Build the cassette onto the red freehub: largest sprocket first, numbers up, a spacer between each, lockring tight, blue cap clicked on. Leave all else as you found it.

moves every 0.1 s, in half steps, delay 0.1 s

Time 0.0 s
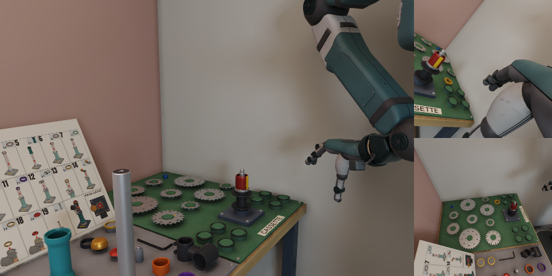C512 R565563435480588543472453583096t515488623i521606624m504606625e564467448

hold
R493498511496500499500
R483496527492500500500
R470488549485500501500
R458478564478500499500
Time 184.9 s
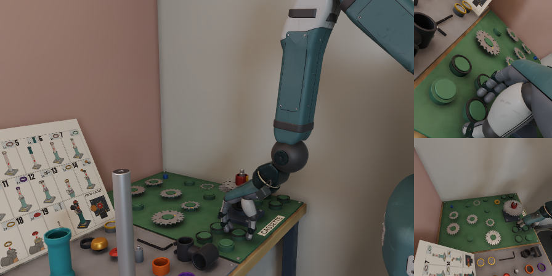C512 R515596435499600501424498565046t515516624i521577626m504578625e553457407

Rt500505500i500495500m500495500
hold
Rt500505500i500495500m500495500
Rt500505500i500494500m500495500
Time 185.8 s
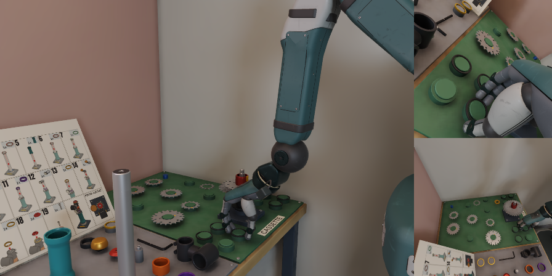C512 R515596435499600501424498565036t515520625i521571626m504572625e553457407

Ri500496499
hold
hold
R500490500
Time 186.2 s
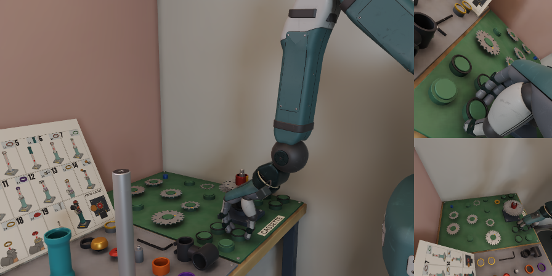C512 R515596435499600501424498565036t515520625i521571625m504571625e553457407

R500476500
R500462500
R500448498t501506499
R499428496
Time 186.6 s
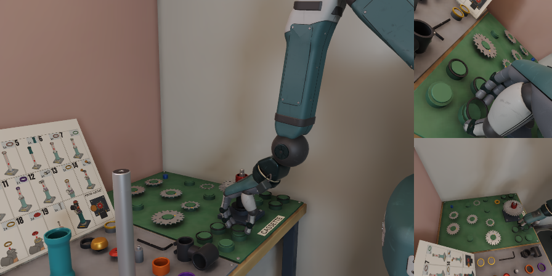C512 R515590435499600501424498565036t515520625i521571625m504571625e559451403

R499410494500498500500
R500400492
R499400496
R502412511500502500500
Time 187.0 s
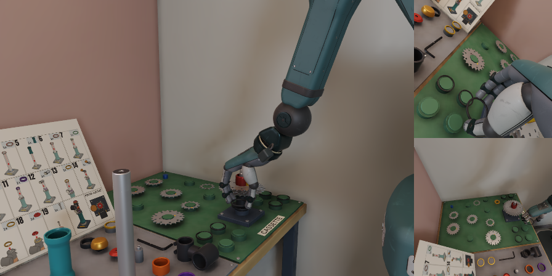C512 R515571434498600502424498565036t515521624i521571625m504571625e575440388

R503434530500506500500
R505464550498512500500
R508486563498514500500
R511498568500514500500
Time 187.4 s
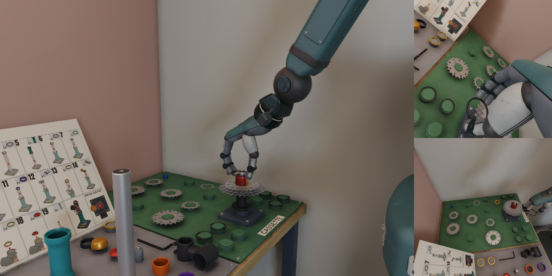C512 R516559441498600501428498569036t515521624i521571625m504571625e580438386

R511500568502512500500
R511502568500512500500
R513504569500512500500
R512508562500512500500
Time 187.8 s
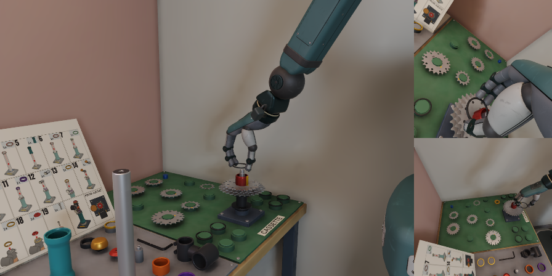C512 R518559455499600501435499576036t515521624i521571625m504571625e577440392

R510514554500510500500
R508522535
R506530518502502500500
R503532507
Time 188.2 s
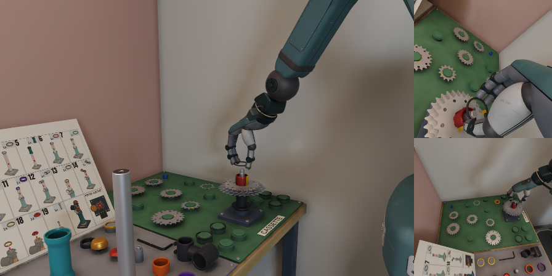C512 R520563464499600501440499580036t515521624i521571625m504571625e574443399

R501530502
R500518500
hold
hold
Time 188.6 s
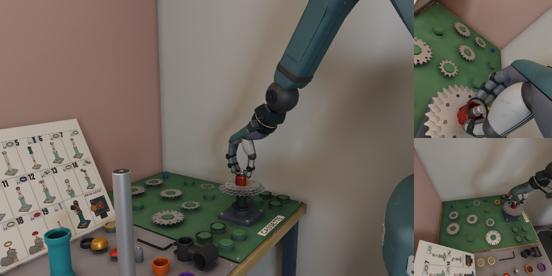C512 R520568465499600502440498580036t515521624i521571625m504571625e572445401

hold
hold
R500504500
R500508500
R500508500
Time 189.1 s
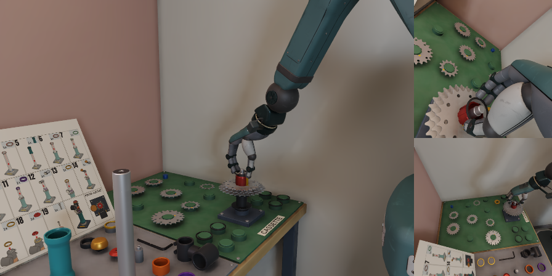C512 R520568465499600502440498580036t515521624i521571625m504571625e572445402

R500508500
R502508500
R500510500
R500512500
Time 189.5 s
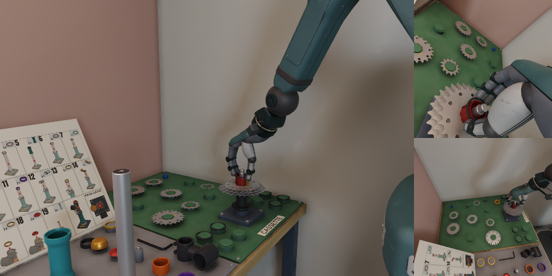C512 R520570465499600502440498580036t515521624i521571625m504571625e571446403

R500514500
R500516500
R500516500
R500510500
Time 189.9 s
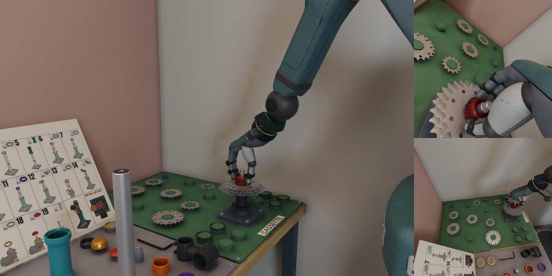C512 R520573465499600502440498580036t515521624i521571625m504571625e570448405

Rt500505499i500497500
Rt500502500i500499500m500499500
Rt500499500i500501500m500501500
Rt500497500i500503500m500504500
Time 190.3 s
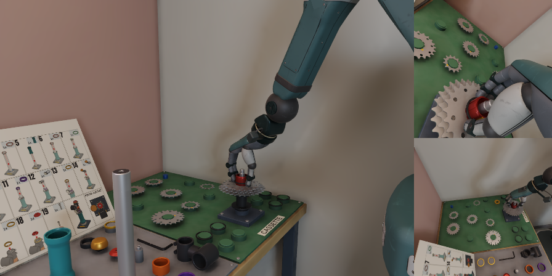C512 R520574465499600502440498580036t515520624i521571625m504572625e570448405

Rt500495500i500505500m500506500
Rt500494500i500507500m500506500
Rt500494500i500507500
Rt500494500i500505500
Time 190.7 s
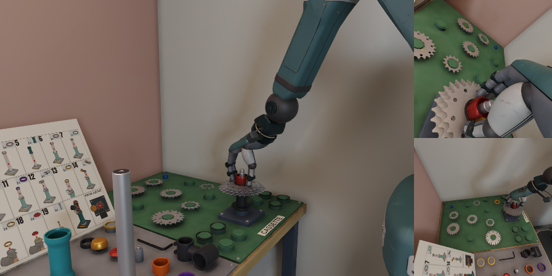C512 R520574465499600502440498580046t515517624i521577625m504578625e570448405

Ri500501500
hold
Ri500498500
Rt500499500
hold
R502500499t500492500i500507500m500507500
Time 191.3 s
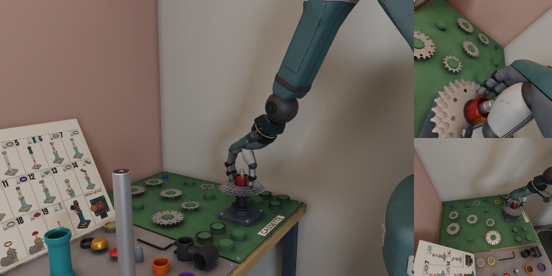C512 R520574465499600502440498580051t515513624i521579625m504578625e570448405

R502486500t500478499i499521499m500519500
R500468500t501474498i499521500m500523500
R496444499t500482498i500513500
R488432499500498500500t500495500i500504501
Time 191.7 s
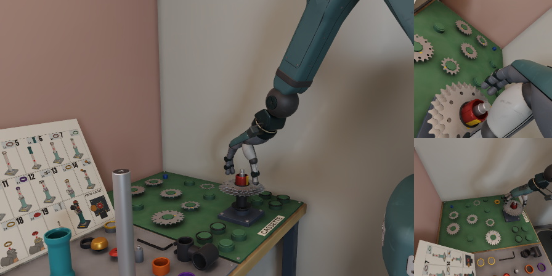C512 R520567465499600502440498580096t516489623i521600625m504601625e573445401

R454446502504492501500i500503500
R421470506505486503500t500503501m500501500
R400492508505484505500
R398502505505486505500
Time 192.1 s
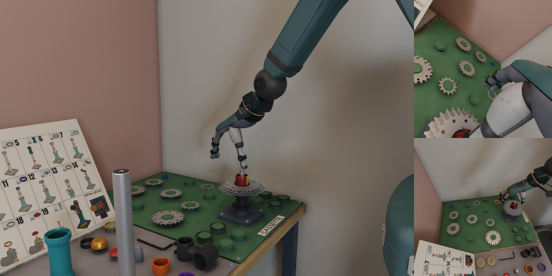C512 R503560466496600505432494573096t515490624i521603625m504603625e570445399

R403520502506486508500
R409542502506488508500
R419564502506490508500
R434578501506492508500
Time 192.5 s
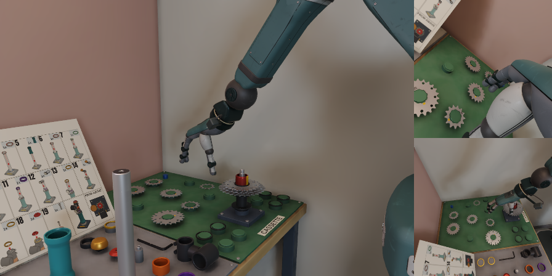C512 R486567467492599508427489567096t515490624i521603625m504603625e558454406

R443582499504494507500
R449578498504494507500
R461562499
R473542500503496503500
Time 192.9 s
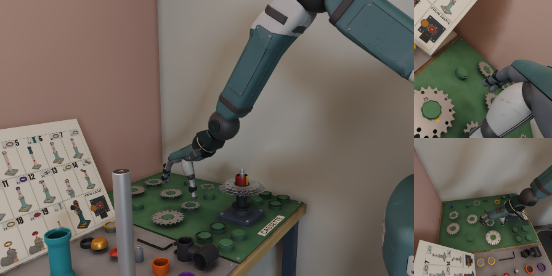C512 R475584468488599510425484564096t515490624i521603625m504603625e547466412

R486520499
R496508499
hold
hold
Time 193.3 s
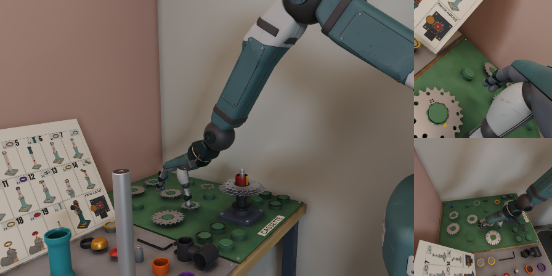C512 R474586468487599511424483563096t515490624i521603625m504603625e545468413

hold
R500514500
R500528500
R498532501
R498526501
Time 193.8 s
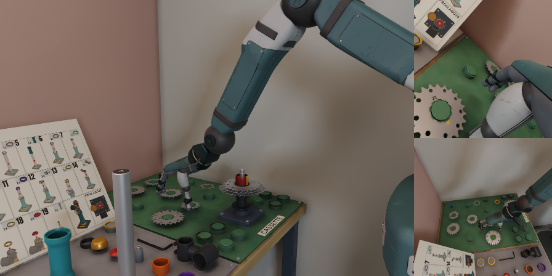C512 R474590468487599511424483563096t515490624i521603625m504603625e543471414

R498520500
R496514499
R492508498
R490502498
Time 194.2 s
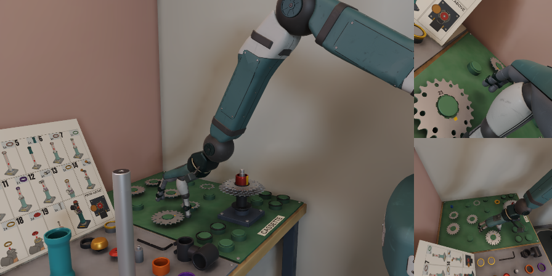C512 R473594468487599511424483563096t515490624i521603625m504603625e542474415

R496500493500498500500
R499500487
R499498485
R497498487500498500500
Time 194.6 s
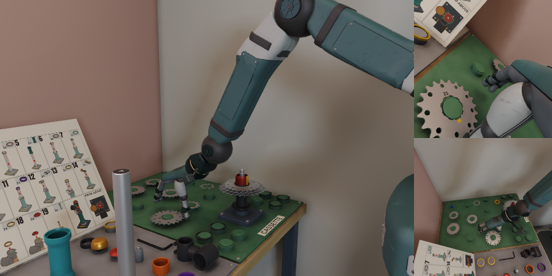C512 R472594466487599511423483562096t515490624i521603625m504603625e541473414

R497500485
R497500485500498500500
R495500485500498500500t501501500
R493500484500498500500
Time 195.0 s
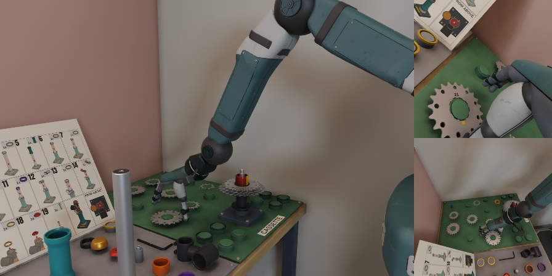C512 R471594463486599511422483561096t515490624i521603625m504603625e541473413

R493500486500498500500
R494500488500498500500t501501500
R496500493
Rt501502500
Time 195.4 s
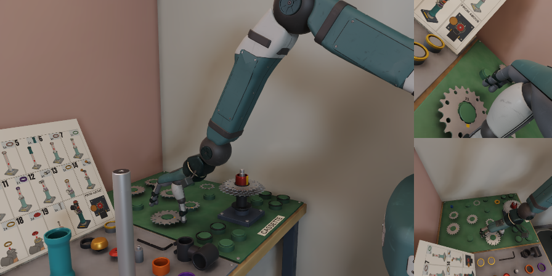C512 R470594460486599510421483559096t515490623i521603625m504603625e540473412

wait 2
Rt500502500
Rt500504501
Rt500505501
hold
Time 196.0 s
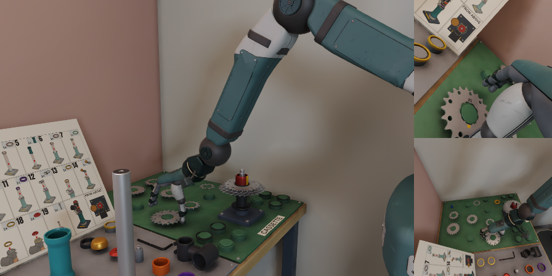C512 R470594460486599510421483559096t516492623i521603625m504603625e540473412

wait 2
R498500500
R501500496500498500500
R506502493500498498500
R504506493496500493500
R499510494491500488500
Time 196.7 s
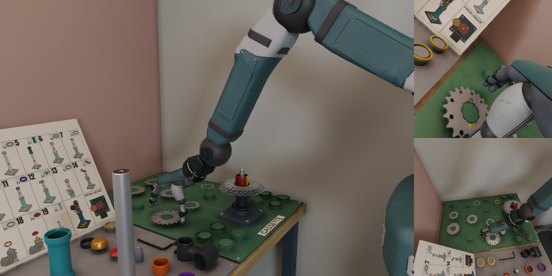C512 R471594459487599510421484559094t516495624i521603625m504603625e540472412

R493512494489498485500t500497500
R491512494489498485500t499495500
R495508497492500490500
R498502500
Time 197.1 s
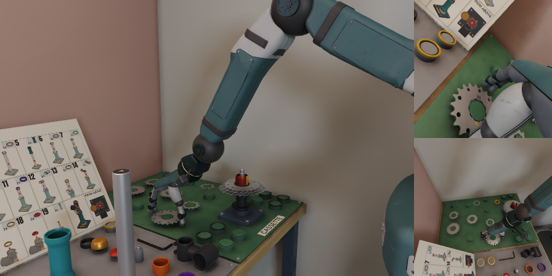C512 R470597457498600501419498559096t515491624i521603625m504603625e539474412

hold
Rt500503500i500498500m500498500
Rt500506500i500494500m500495500
Rt500506500i500494500
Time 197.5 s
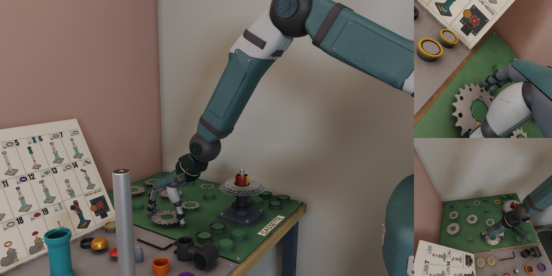C512 R470597457498600501419498559092t515494624i521600625m504601625e539474412

Rt500506500i500495500m500495500
Rt500506500i500495500m500495500
Rt500501500i500499500m500495500
Rt500504500i500498500m500499500
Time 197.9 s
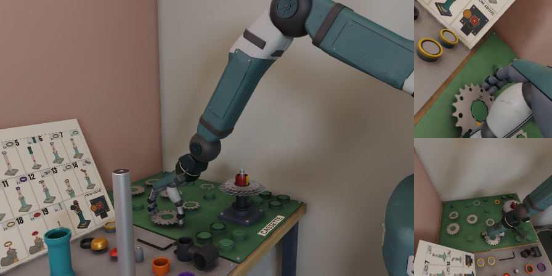C512 R470597457498600501419498559084t515497624i521596625m504596625e539474412

Rt500508501i500496501m500499500
Rt500509501
Rt500509501i500494501m500497500
hold
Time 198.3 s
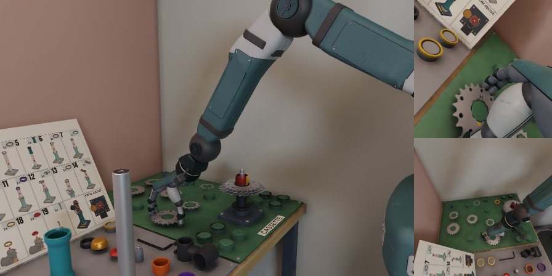C512 R470597457498600501419498559083t515498624i521595625m504597625e539474412

hold
R500496500
R500492500
R500490500
R500492500
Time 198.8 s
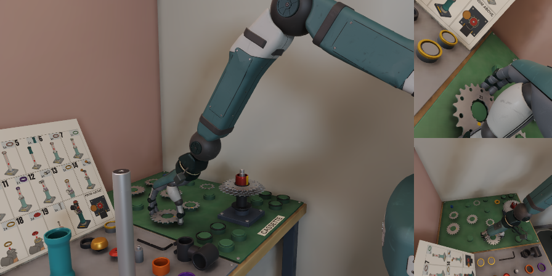C512 R470595457498600501419498559083t515498624i521595625m504596625e539473411

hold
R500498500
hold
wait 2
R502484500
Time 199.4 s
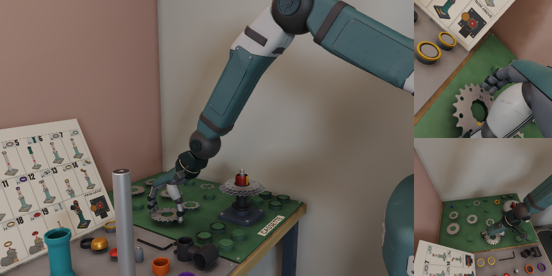C512 R470595457498600501419498559083t515498624i521595625m504596625e539473411

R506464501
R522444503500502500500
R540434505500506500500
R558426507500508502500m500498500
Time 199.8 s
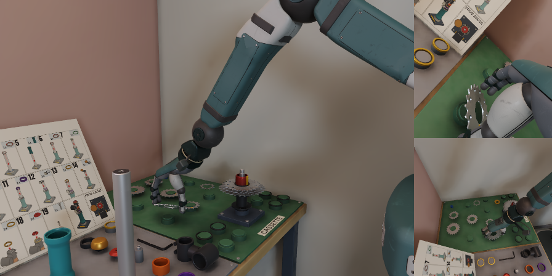C512 R474584458498600501421498561073t515505625i521591626m504594625e545465409

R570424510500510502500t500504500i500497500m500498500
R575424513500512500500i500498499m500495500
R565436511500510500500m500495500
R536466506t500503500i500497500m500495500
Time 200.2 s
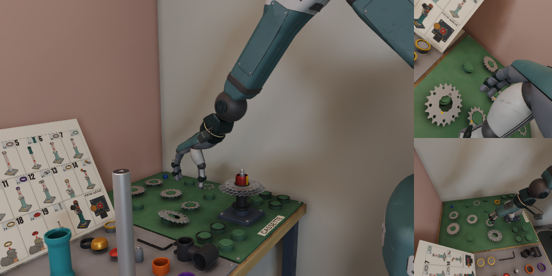C512 R488569460497600502426496567066t515508625i521588625m504590625e558452403

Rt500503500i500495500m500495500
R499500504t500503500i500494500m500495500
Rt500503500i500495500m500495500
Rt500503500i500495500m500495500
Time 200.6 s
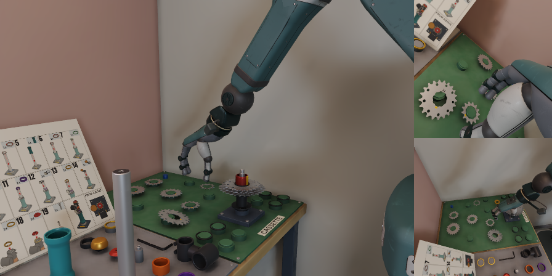C512 R490568460497600502426496567057t515512625i521582625m504584625e559451403

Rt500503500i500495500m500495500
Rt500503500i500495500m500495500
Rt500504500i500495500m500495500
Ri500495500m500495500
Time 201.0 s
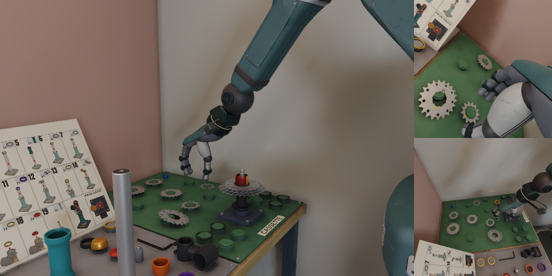C512 R490568460497600502426496567045t515516625i521575625m504577625e559451403

Rt500507500i500495500m500495500
R491512496497500497500t500504500i500495500m500495500
R478528489491500494500t500505500m500495500
R465542484486498491500t500501500i501500500m500499500
